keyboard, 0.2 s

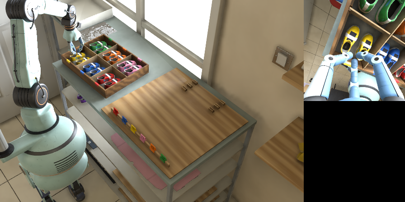R -418 1230 1602, 4 100 -1, 66 -4 -75, 10, tips 0 -13 146, 11 7 146, -11 6 146. Base. Camera 2144, 1 71 70, 100 -1 0

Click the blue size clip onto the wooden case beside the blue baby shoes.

> d18 r5 s27 q5
